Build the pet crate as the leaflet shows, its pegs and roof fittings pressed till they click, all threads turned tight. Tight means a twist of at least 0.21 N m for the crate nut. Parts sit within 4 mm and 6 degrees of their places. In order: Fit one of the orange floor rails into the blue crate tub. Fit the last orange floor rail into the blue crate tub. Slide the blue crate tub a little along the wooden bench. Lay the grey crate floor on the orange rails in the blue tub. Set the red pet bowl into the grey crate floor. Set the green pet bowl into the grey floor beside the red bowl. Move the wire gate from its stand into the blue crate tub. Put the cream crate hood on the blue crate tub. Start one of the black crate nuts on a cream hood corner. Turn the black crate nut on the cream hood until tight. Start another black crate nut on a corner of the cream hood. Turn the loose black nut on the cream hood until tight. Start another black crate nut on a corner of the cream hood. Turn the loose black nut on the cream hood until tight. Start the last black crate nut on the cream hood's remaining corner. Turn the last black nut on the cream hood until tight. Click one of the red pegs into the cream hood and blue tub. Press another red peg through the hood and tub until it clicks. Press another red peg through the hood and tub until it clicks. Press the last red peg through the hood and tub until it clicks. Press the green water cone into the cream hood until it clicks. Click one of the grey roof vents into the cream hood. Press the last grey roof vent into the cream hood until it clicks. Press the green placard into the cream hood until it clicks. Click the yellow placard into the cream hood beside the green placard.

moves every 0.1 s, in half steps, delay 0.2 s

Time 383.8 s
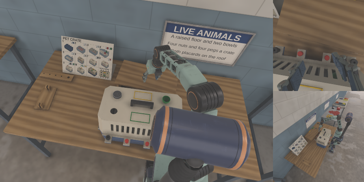C554 R539716437493597523597501524070e564622341

R590546542500522500500
R588548542502522498503
R588552542502522498500
R583552541502520500500
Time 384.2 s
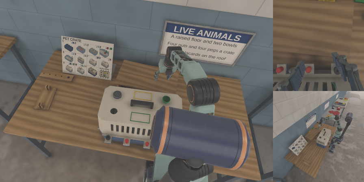C554 R559726447498597523600501507070e566627350

R586554542502522500500
R586554542502522498500
R585554540502522498500
R583552541504522499500
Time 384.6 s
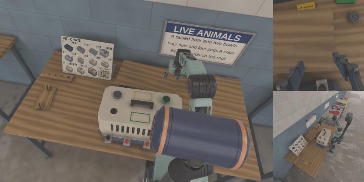C554 R578738456502597523600500490073e570634362

R583552541504520499500
R585552540502520500500
R586554542504522499500
R584554543504522499500
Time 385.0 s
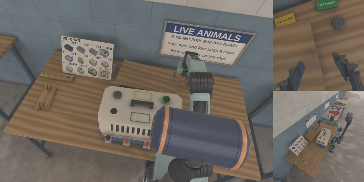C554 R597750465506597524597500474073e576645373

R581552541504516499500
R581550537504512499500
R567542532
R550532525502502500500
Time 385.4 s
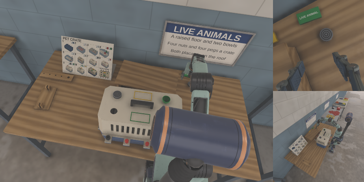C554 R616762474510597524592500460073e584659383

R534522518
R523514512
R511506506
hold
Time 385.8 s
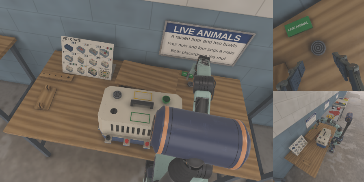C554 R626768479510596524591501459073e590667387

hold
hold
R502518508
R503536516
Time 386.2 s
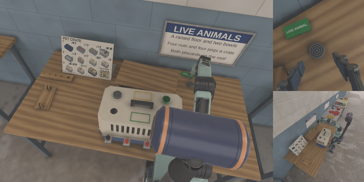C554 R627769480510596525591501459073e590668387

R506554519500500498500
R507558523502500498500
R506556519
R505548515
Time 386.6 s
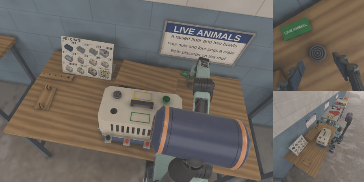C554 R628778483511596524591500459073e592678391

R504536511
R502526508
hold
R500502500
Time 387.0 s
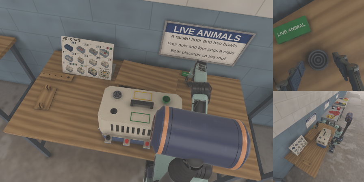C554 R629787486511596525591500459073e593687392

hold
hold
R500500500500500500469
hold
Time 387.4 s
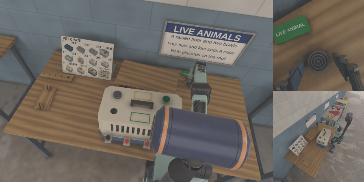C554 R629788486511596525591500459073e593687392

hold
hold
hold
hold
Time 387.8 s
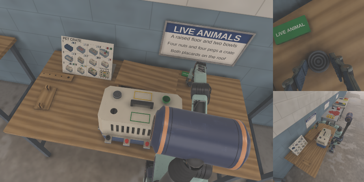C554 R629788487511596525591500459053e593687392

hold
hold
R498476500500496500500
R495448497498492498500
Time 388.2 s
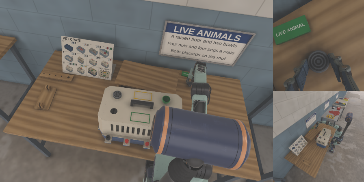C554 R629788486511596525591500459052e593687392

R485422487493482497500
R471412477491470498500
R458410472489464498500
R451416467489464498500
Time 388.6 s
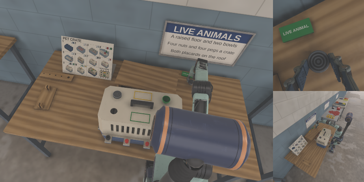C554 R626776485510597524595498469052e592675389

R442424464489464498500
R437428461491464498500e468434470
R431432460491464498500
R429436459489464498500
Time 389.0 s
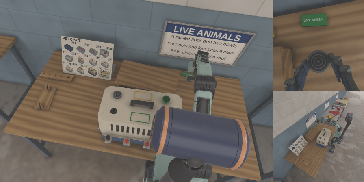C554 R615757477506598520600495496052e586658383

R427442459490464500500
R423446458492464500500
R420448457492464500500
R418450457492464500500
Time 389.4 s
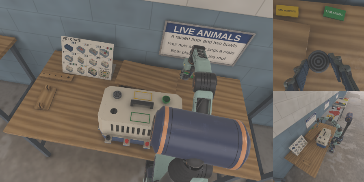C554 R599744468502599515597494525052e580646374

R419454459492464502500
R414454458494464501500
R416456457494464501500
R416458457494462501500
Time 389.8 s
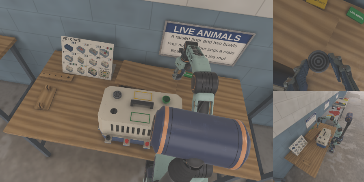C554 R581733459499599511586495550052e575637366

R416462457494464503500
R412460456494464503500
R414460456494464503500
R414464458495464505500
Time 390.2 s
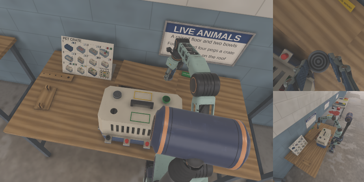C554 R562724449495600507569498573052e572631358

R414464458495462505500
R414464456497464505500
R414466456497464505500
R415468453497464505500
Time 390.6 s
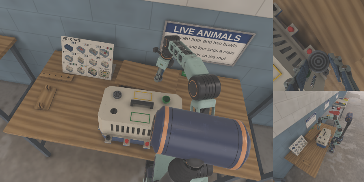C554 R543715439492600502545502589052e568628353

R414468454497464507500
R413470452497464507500
R415474449497464507500
R414476446499464506500
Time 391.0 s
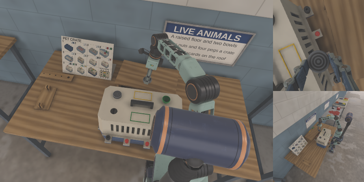C554 R524708429488599498518505598052e565626350

R417480443500464508500
R418488436500464508500
R423498431500464508500
R429504426500464508500
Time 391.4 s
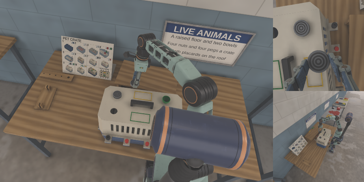C554 R505703416484599493490505599052e562625346

R436512423500464510500
R443522419500464510500
R451528418500466510500
R459528425502468510500
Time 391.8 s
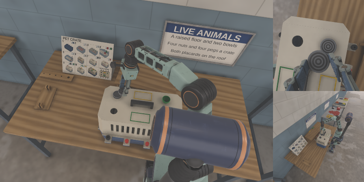C554 R489705399480597489463503593052e561623342

R470524441502476508500
R480516461501484504500
R490508482498492502500
hold
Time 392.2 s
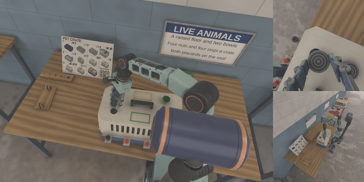C554 R482711385477596486444499583052e561621338

hold
hold
R500518500
R500534498
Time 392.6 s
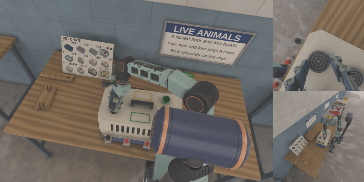C554 R481711383477596484442499582052e561622338

R500538498
R500530500
R500524500e492502502
R500522500
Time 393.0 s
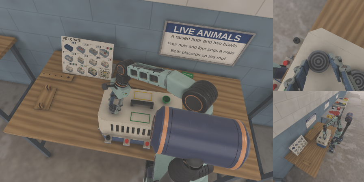C554 R481718383477596484442499582052e560623340

R500512500
hold
R500506500500498500500
hold
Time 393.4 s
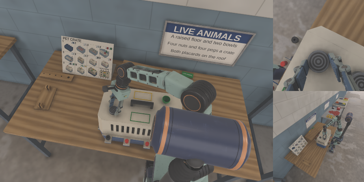C554 R481721383477596484442499582052e559623340

hold
R502520500
R504532499500500498500
R504534499
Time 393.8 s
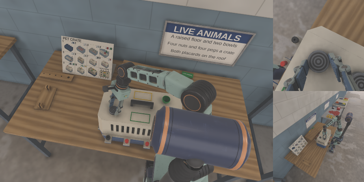C554 R481721383476596484442499581052e559623340

R502534498
hold
hold
R502524498
R500514498
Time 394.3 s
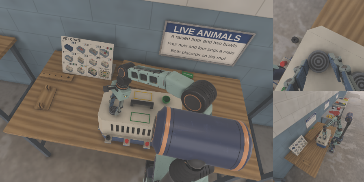C554 R481721383476596484442499581052e559623341

R500506498
R500498498502500500500
R500496500
hold
